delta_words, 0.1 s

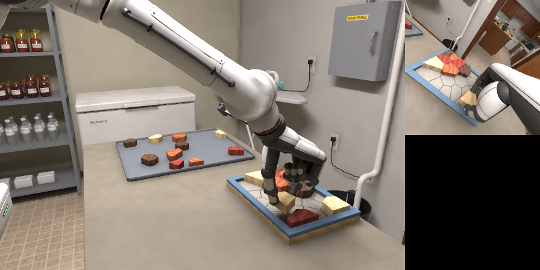R 190 360 620, -1 100 0, 87 1 49, 23, tips 20 36 176, 21 97 178, 9 63 92, -14 60 82, -31 59 74. Base. Camera 1283, -1 32 95, 100 2 0

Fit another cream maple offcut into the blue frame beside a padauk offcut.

R right 2 down 1 cw 1 tipright 1 close 15t502506499i501494499m500500500r500500501l501499501 B500500500
